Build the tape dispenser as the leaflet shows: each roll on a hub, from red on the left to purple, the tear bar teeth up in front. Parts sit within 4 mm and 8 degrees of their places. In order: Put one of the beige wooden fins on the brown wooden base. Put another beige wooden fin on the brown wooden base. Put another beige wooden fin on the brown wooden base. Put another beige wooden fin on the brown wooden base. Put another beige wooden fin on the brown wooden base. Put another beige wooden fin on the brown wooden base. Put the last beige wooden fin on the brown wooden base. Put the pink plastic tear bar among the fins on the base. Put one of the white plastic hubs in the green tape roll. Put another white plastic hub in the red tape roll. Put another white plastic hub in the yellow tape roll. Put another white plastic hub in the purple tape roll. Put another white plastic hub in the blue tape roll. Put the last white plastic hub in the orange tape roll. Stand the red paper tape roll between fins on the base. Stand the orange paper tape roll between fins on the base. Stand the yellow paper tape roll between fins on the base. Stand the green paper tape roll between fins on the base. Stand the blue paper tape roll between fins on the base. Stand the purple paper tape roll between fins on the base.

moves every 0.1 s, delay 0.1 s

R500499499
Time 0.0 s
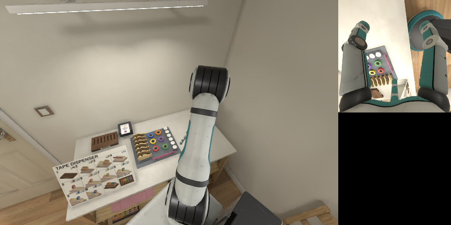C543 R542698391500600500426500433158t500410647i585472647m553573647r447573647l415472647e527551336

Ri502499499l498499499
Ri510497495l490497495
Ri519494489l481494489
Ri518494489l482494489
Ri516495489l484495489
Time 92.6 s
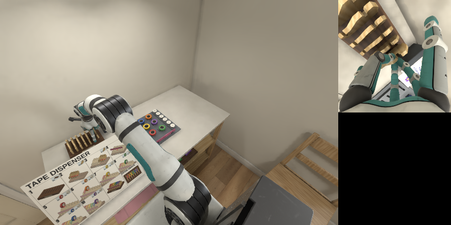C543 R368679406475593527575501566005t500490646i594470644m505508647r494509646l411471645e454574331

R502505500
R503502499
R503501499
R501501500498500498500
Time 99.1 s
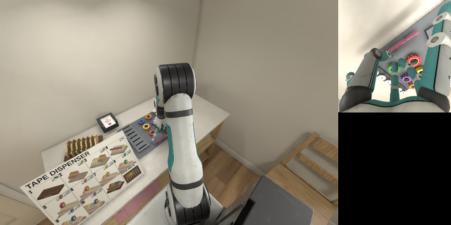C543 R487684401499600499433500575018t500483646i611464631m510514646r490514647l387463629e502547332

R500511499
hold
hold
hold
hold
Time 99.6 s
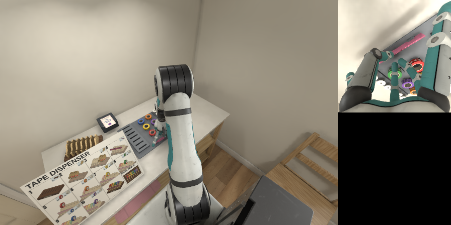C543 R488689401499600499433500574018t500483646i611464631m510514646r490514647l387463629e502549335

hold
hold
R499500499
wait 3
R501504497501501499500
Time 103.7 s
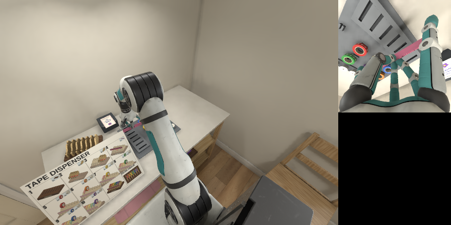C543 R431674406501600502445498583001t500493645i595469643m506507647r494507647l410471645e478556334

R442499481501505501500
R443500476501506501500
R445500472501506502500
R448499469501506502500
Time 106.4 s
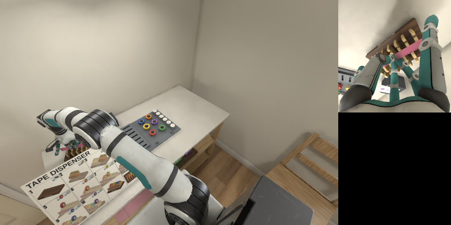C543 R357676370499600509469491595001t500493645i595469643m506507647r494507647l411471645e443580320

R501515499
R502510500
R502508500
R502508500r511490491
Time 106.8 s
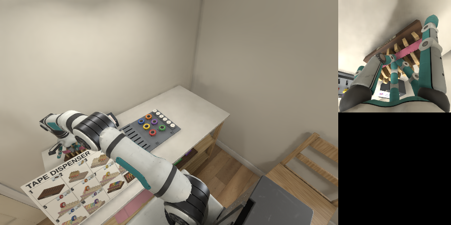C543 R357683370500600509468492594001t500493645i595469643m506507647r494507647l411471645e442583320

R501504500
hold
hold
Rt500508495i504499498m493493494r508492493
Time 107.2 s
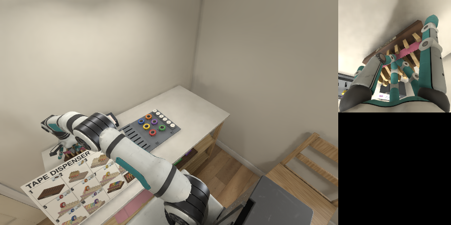C543 R357685370500600509468492594001t500493645i595469643m506507647r494507647l411471645e441584321

Rt500503498i501500499m497498498r503497498
Rt500499500i499500500m500501500r500501500
hold
Rt500499500i500500501m500501500r500501500
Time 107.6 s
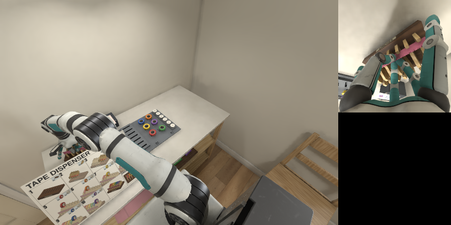C543 R357685370500600509468492594003t500491646i595469643m506508648r493508648l411471645e441584321

R501500500i502500499m501501500r500501500
Rt500497500i504499498m502503500r498503500l496499498
Rt500492500i508497495m504507500r496506500l490497495
Rt500490500i511496492m505509499r495508499l487496492
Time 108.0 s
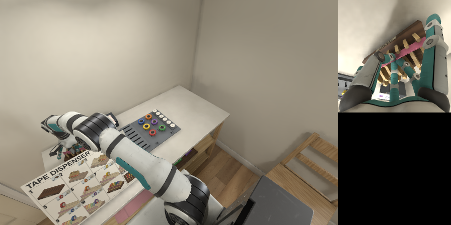C543 R356685370500600509468492594006t500489646i598469641m507508647r492508647l409471644e441584321

Rt500494500i507498495m506509499r496509499l487496492
Rt500498501i505498496m505508501r496508500l489496492
Ri504498496m505507502l492497494
Ri505498496l493497494
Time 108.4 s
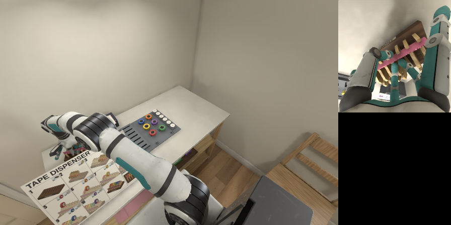C542 R356685370500600509468492594020t500481646i607465635m510514644r490515645l394466635e441584321

Rm504505503r498504502l495498496
Rr498503503l496499497
Ri504499497m503505504
Rr498502503
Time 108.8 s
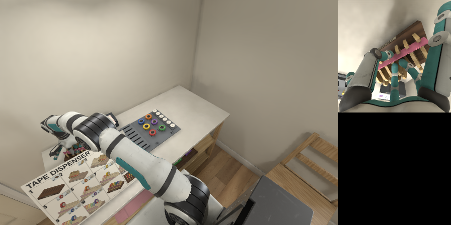C542 R356684370499600509468492594022t500482647i610464631m511515645r489516645l387463629e441584321

Rm503504504
R502498501
R502486501m503505504
R502472501499500500500r498502502
R501468500495500500500m499499500r501499500
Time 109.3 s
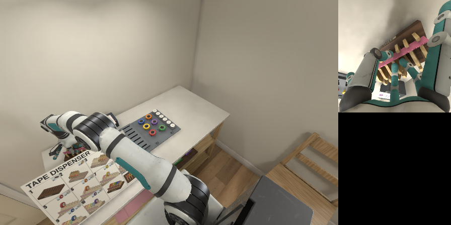C543 R357682370500600509468492594025t500482647i611464631m513517648r488517647l387464629e442583321

R502475500491500500500m498496498r502497499
R501486500m497496498
R501495500m498497498r501498499
hold
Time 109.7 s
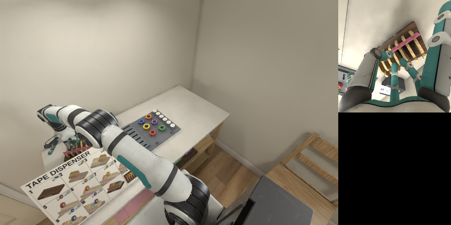C543 R357672370499600500468499595022t500482647i611464631m512516648r489516647l387464629e443582322

hold
hold
Rt500490503m506508503r494508503
Rt500467507m520527507r480527507
Rt500447504m532544504r468544504
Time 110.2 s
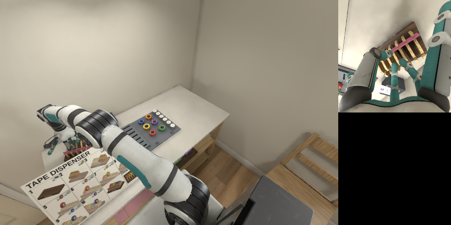C543 R357672370500600500468500595031t500476649i611464631m513518648r486519649l387464629e443582322

Rt500446498m533545499r467545499
Rt500460493m526535493r475535493
Rt500478494
Rt500491497
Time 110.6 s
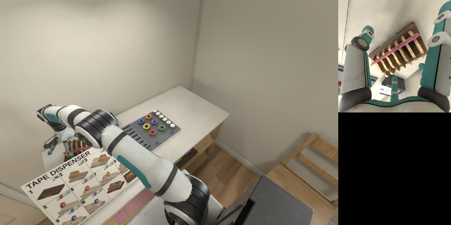C543 R357672370500600500468500595152t500415649i611464631m549567649r451567650l387464629e443582322

hold
hold
R509499503499501500500t500506500m499499500r500499500
R517500506499503500500t500510500m497496500r503496500
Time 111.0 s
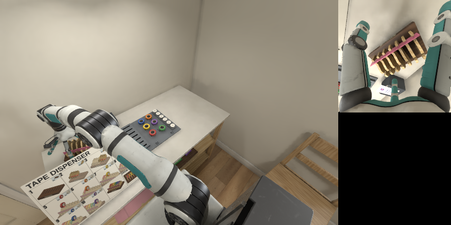C543 R357672370500600500468500595158t500410647i611464631m553572647r447573647l387464629e443582322

R525500509500505500500t500512500m495493500r505493500
R530500511500506500500t500509500m494492500r506492500
R535501513500507500500t500507499m494492499r506492499
R539501515500507500500t500505499m494492499r506492499
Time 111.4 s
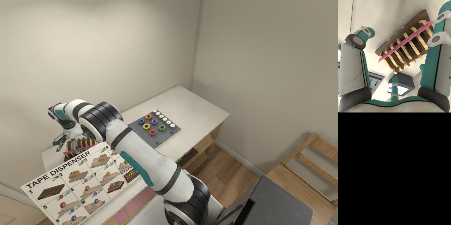C543 R368673374500600500475500597140t500424647i611464631m547564647r453564647l387464629e448575323

R540501515500507499500t500504500m493491500r506492500
R540501515500508499500t500505500m493491500r506492500
R539502515500508500500t500506500m493491500r506491500
R540502515500507500500t500507500m493491500r507491500
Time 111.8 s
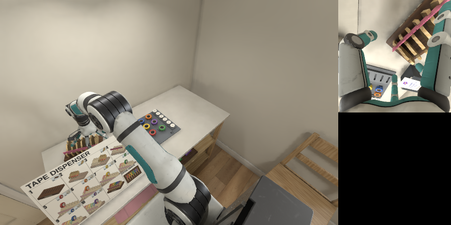C543 R385674381500600500487500599119t500430647i611464631m539553646r461554647l387464629e456567325

R540502515500507500500t500507500m493491500r507491500
R539501515500508500500t500508500m493491500r507491500
R539501515500508499500t500508500m493490500r507490500
R539502515500507499500t500508500m493490498r507490499
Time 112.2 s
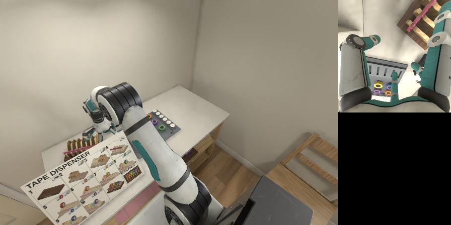C543 R401675387500600500498500600095t500439647i611464631m531542646r469543647l387464629e464560327

R539502515500507500500t500508500m493490494r507490495
R540501515500508500500t500509500m494491491r507490491
R540501515500508500500t500510500m494492489r506491489
R539502515500507499500t500511496m497496495r506492491
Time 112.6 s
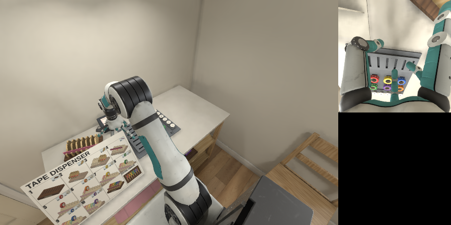C543 R418676394500600499510501600067t500450647i611464631m522530639r478530640l387464629e472557330

R539502515500507499500t500511491m497496495r502497494
R539502515500508500500t500511488m498497497r502497497
R539502515500508500500t500511490m498497498
R540502514500507499500t500504496
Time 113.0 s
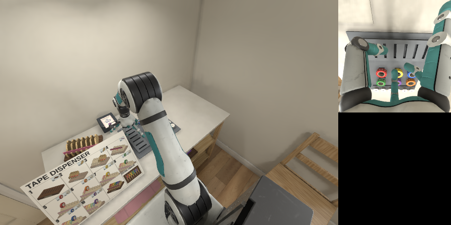C543 R434678400500600499521501598049t500465636i611464631m518525633r482525633l387464629e479554332

R539502514500507499500t500502498
R539502515500508500500t500501499
R539502515500508500500t500502500
R539501515501507500500t500501500i500500499m498498499r502498499l501500501
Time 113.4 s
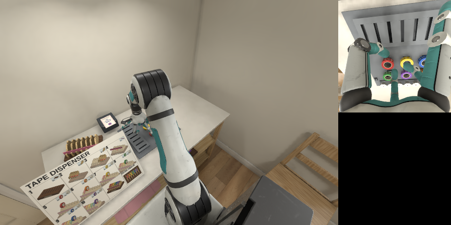C543 R451679407500600499532501595045t500469633i611464631m517524633r482524632l387464629e486553335

R539501514501507499500t500499500i501500499m500499500r500500501l500499500
R539502514500508499500t500499500m499499500r500499500
R539503514500508500500t500503497i501500499m498497498r502497498l501500501
R539502515500507500500t500502499i503499497m501501500r500501500l499500499
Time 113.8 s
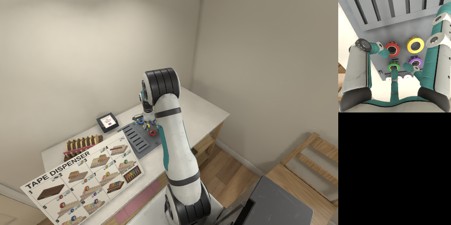C543 R468680413500600499543501590043t500469633i610465632m517523632r483523633l388463630e493553338

R538502515500507499500i502499498m499499499r501499499l500501500
R538502515500508499500i504499496m502502501r499502501l499500499
R539502514500508500500t500500501i504499496l498499498
R539502514500507500500
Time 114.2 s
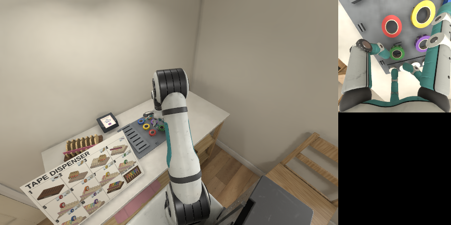C543 R485681420500600499553501585041t500471632i610465632m517523632r484523632l390464632e499555342

R538502514501507500500i502499498
R536504514501507499500l499500499
R530510511500506499500
R521516507500504500500i504499496
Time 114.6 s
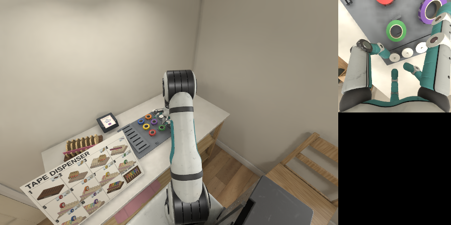C543 R501683426500600499561501579043t500471633i610465632m518524632r483524632l388463629e506558346

R511515503
R504511500501501500500
R501506499i502499497
R500502499l498499498
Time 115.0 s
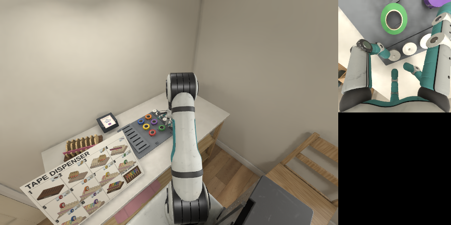C543 R505690428500600499564501577043t500471633i610465632m518524632r483524632l389464631e509562349

R500499499500500499500
Ri502499498
R500499499500500500500i502499498l499500499
R500499499
hold
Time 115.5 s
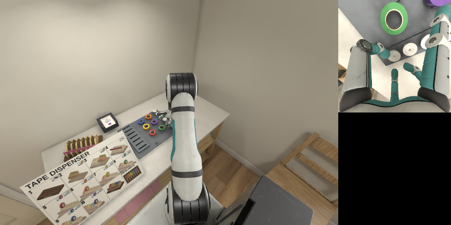C543 R505690428501600499564501577043t500471633i608465634m518524632r483524632l387463629e509562350

hold
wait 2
R499499498l498499498
hold
hold
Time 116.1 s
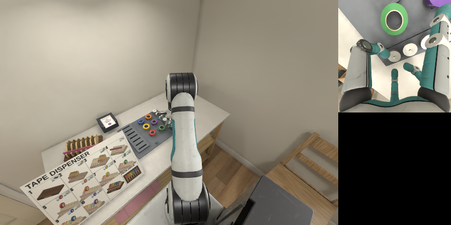C543 R505690427500600499564501577043t500471633i608465634m518524632r483524632l388464630e509562350

R500499499l499500499
hold
R500500499
R501506499
R502513499501500500500
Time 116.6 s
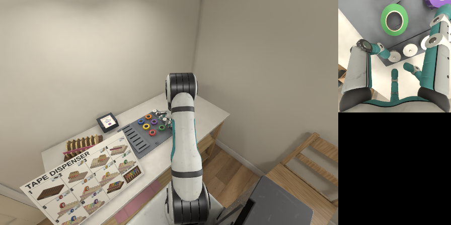C543 R504691427500600499564501577043t500471633i608465634m518524632r483524632l389464631e508562350

R502514499
R502511499
R501505499
hold
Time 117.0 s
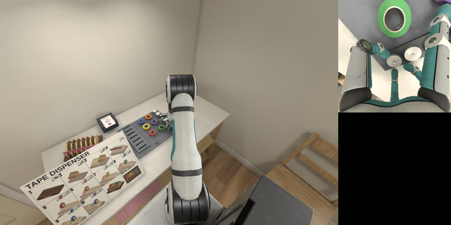C543 R505696427500600499564500577043t500471633i608465634m518524632r483524632l389464631e509565352

hold
R500499499
Rt500502500i505499495m499499500r501499500
Rt500506500m497496500r503496500
hold
Rt500505500m497496500r503496500
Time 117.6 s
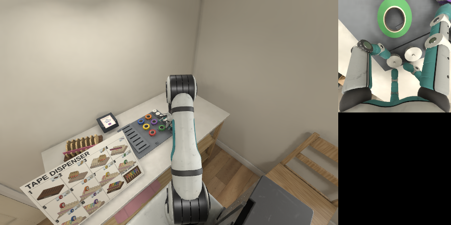C543 R505696427500600500564500577039t500473633i608465633m517523632r484523632l389464631e509565352

Rt500499500m497496500r503496500
Rm497496500r503496500
Rt500501499m499500500r500499500
Rt500504498i503498497m499500499r500499499l499500499
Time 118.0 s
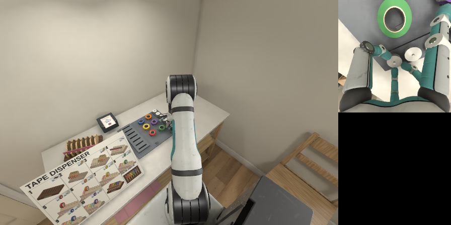C543 R505696428500600500564500577031t500475633i608465633m514518633r487518633l389464631e509565352

R500499499t500506497i501499499m499499498r501499498l502501502
R500497499i499500501l503501503
R500494499t500503499i498501501m499498499l503501503
R500485499i498501501r501498499l503501503
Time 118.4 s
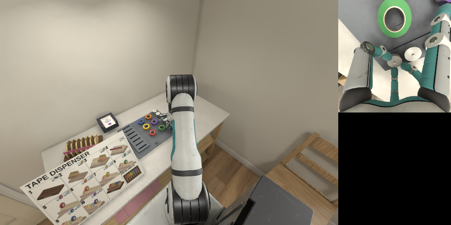C543 R505696427500600500564500577029t500477632i608465634m513518632r487518632l391465633e509565352

R498477498i499501501m499497499
R486473495i495502504
R472475492
R459485489i497501502r502497499l501500501
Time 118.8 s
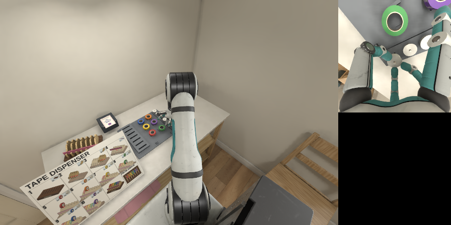C543 R503688427500600500564500577029t500477632i606466636m513518632r487518632l394466635e508560348

R455497488
R468508491i499500500
R485514495i498500501
R496510498
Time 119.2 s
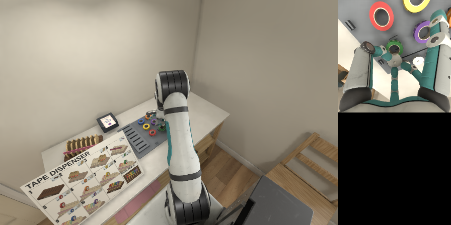C543 R486686423501600500564500577029t500477632i602467638m514518632r487518633l395466636e501558346

R500503499
hold
hold
hold
R500504499501500500500
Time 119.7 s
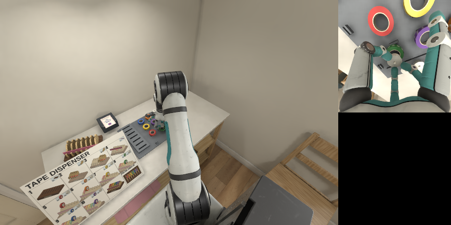C543 R485689422501600500564500577029t500477632i600467639m514518632r487518633l395466636e500560346

R501507498
R501507498
R500505499
R500506500
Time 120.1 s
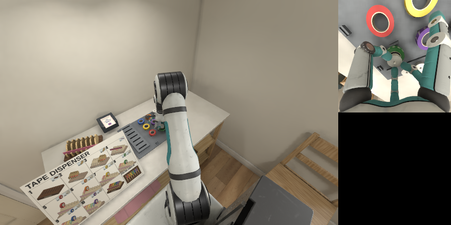C543 R485691422501600500564499577029t500477632i600467639m514518632r487518633l395466636e500561347

R500506500
R501506499
R501505499
hold
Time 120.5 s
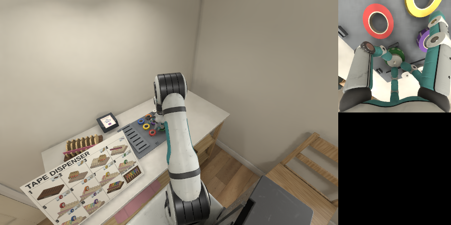C543 R485694422501600500564499577029t500477632i600467639m514518632r487518633l395466636e499562349

R500500499
hold
hold
Rt500502499r501498498
Rt500501500m499499500r500499500
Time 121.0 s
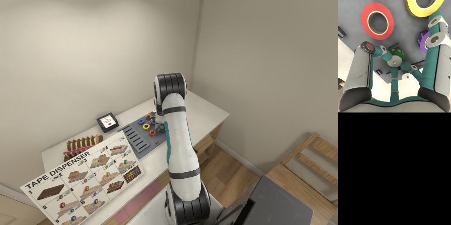C543 R485695422501600500564499577029t500477632i600467639m514518632r487518633l395466636e499563349

Rt500499500m500501500r500501500
Rm501501500
Rt500498500r499501500
Rm501502500r499501500
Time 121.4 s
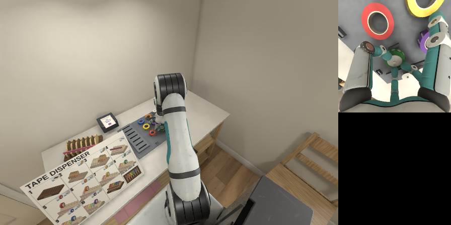C543 R485695422501600500564499577030t500476633i600467639m514518633r487518633l395466636e499563349

Rt500496500i506498496m502504500r497504500l497499497
Rt500495500i509497493m503505500r496505500l495498495
Ri510497493l496499496
Ri507498494
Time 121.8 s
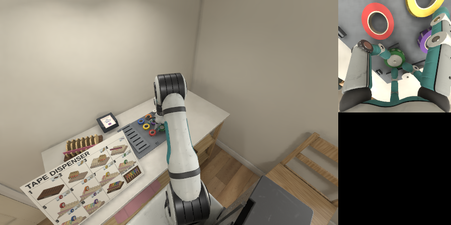C543 R485695422501600500564499577040t500472633i606465635m516522633r484522633l395466636e499563349

Ri505499496
hold
R500497499
R500485499
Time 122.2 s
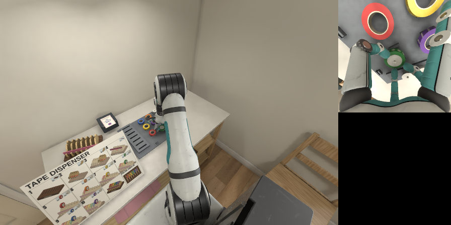C543 R485695422501600500564499577043t500471633i613464629m517524633r483524633l395466636e499563349

R501473500500502500500
R505471504500511501500
R510476509500520501500
R513486513500527500500
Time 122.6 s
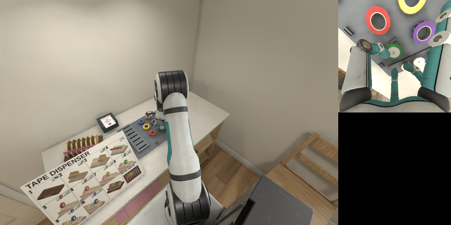C543 R486685424500600501572500570043t500470633i613464629m517524633r483524633l395466636e501559346

R514494515500530500500
R515499515500531500500
R515500515500532500500
R515504514500531500500
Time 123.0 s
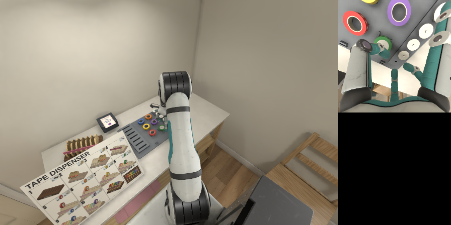C543 R493683430500600500595500531043t500470633i613464629m517524633r483524633l395466636e503560347

R513508513501528500500
R510514509501520500500
R505517505500511500500
R502512502
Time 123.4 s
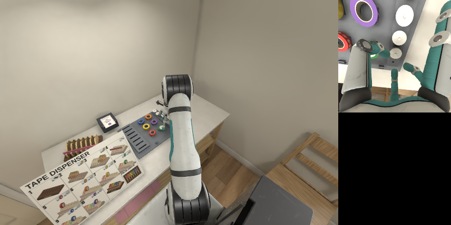C543 R497688435500600500600500495043t500470633i613464629m517524633r483524633l395466636e505565352

R501504499501501500500
R500499499
hold
hold
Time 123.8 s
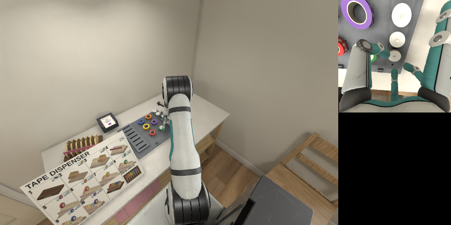C543 R498690436500600501600500493043t500470633i613464629m517524633r483524633l395466636e506567353

R501506499
R501513499499499500500
R501515499
R500512499
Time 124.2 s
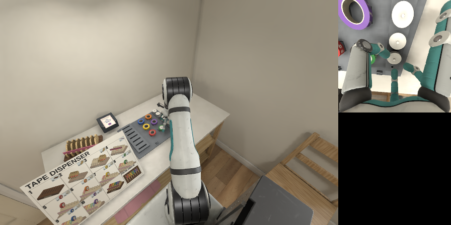C543 R498694436500600500600500494043t500470633i613464629m517524633r483524633l395466636e505569355

R500505499
hold
hold
Rt500504500m498497500r502497500l492497493
Rt500506500m497496500r503496500
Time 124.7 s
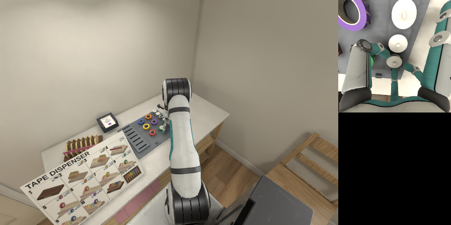C543 R498696436500600500600500494043t500470633i613464629m517524633r483524633l395466636e505571356

Rm497496500r503496500
Rt500505500m497496500r503496500
Rt500504500m497496500r503496500
Rt500499500m497496500r501500500
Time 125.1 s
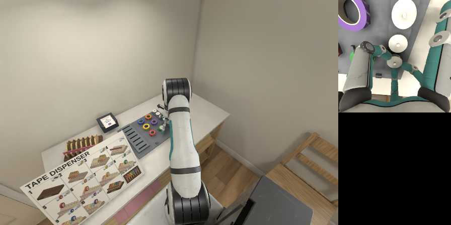C543 R498696436500600500600500494033t500476633i613464629m514520633r486520633l388463630e505571356

Rt500501498m499499498r501498498
Rt500503497i498500502m498498497r502497497l502501502
R500498499i496501504l504501504
R501496499i494502505m499498499l506502505
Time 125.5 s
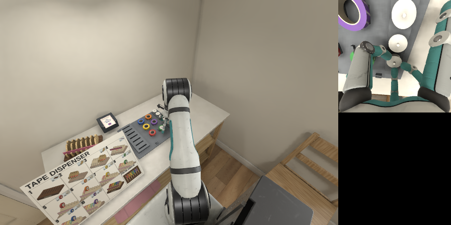C543 R498696436500600500600500494030t500477632i612464630m513518632r486518632l387463630e505571356

R501489499l505502504
R500479499i496501503l503501502
R492473492500499500500i495501503r501498499
R478473480500496500500t500503499i495501504
